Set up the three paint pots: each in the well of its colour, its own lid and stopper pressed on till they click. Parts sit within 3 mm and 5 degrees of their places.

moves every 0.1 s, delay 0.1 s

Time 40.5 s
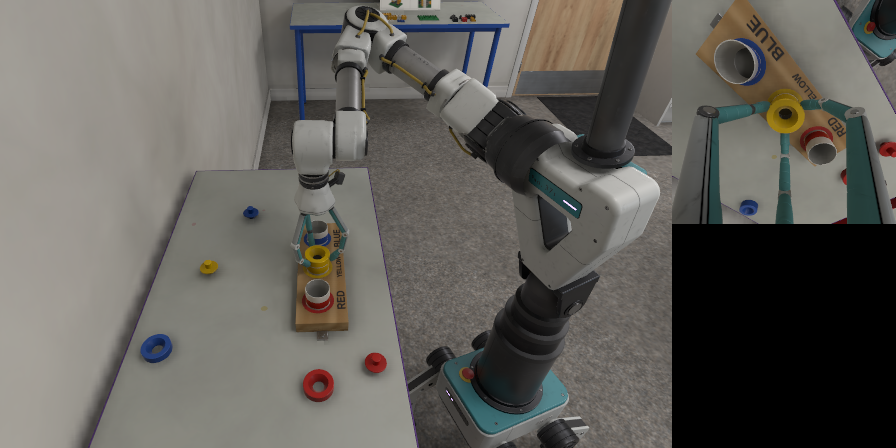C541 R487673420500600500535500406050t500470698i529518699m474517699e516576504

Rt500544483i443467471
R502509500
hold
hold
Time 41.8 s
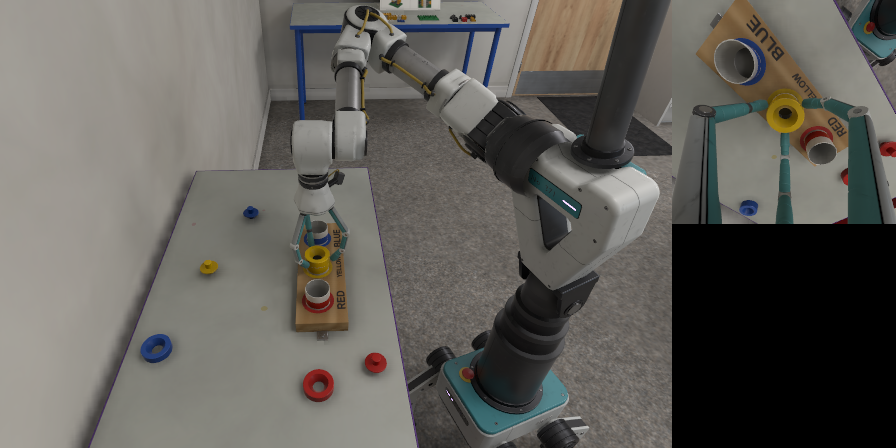C541 R487672420500600500535500406062t500464698i533520699m469520699e516575504

R464480501t500511500i490494500m510493500e496496494
R450490501t500512500i490494500m510494500e489500488
R444498502t500504500i496498500m504498500
R442502503t500504500i496497500m503498500
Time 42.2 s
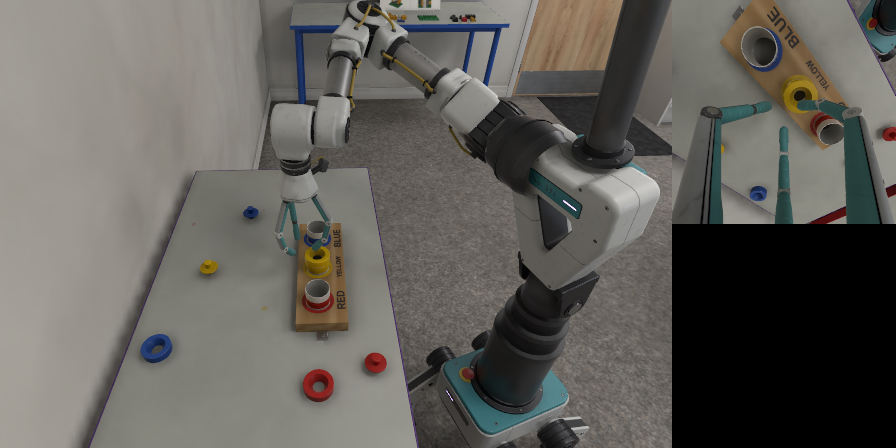C541 R477665420500600500535500406041t500474699i525514700m478513699e515573502

R441503503t500507498i491495497m509495497
R442504503t500524492i471483488m529484488
R442503502t500501500i497499500m502499500
R442503502t500491503i509505504m489507504
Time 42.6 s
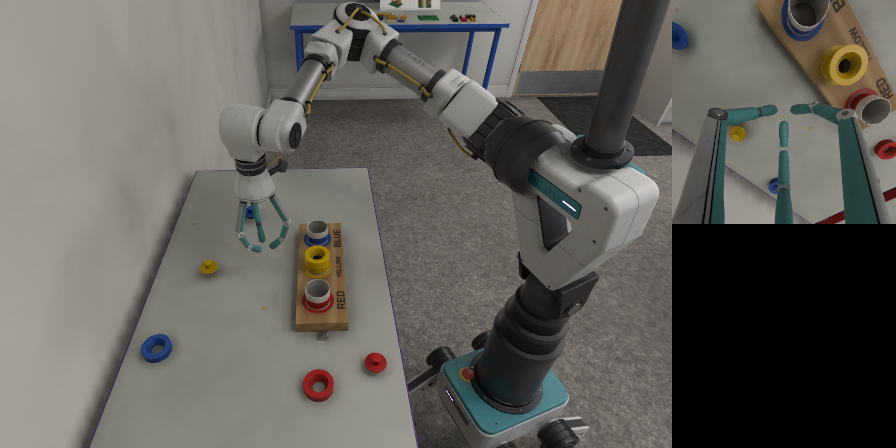C541 R458666421501600500535500406022t500482698i516509697m486508697e509572493

R442504503
R443506503m494504502e477515469
R448510503i502501501m498501501e478517469
R462514502
